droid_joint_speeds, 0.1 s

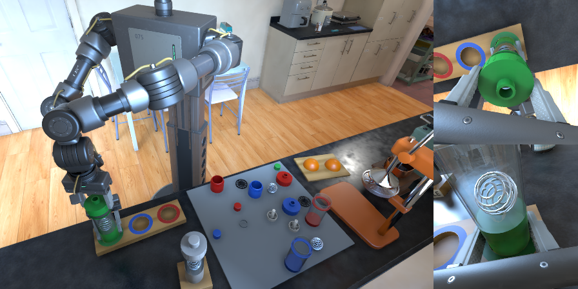R joints 53 12 -108 67 22 -14 -110, 629 56 40, 66 67 -35, 71 -70 0, 56. L joints 95 -5 -113 51 -75 19 164, 627 54 200, -1 0 -100, 30 -95 0, 68. Torso joints 934. Base. Camera 945 514 835, -73 -22 -65, -34 94 5

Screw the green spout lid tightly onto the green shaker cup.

[0.00, 0.00, 0.00, -0.01, 0.00, 0.00, 0.00, 0.58, -0.06, 0.02, 0.00, 0.01, 0.04, -0.06, 0.01, 0.44, 0.000, 0.000, 0.000, 0.00]
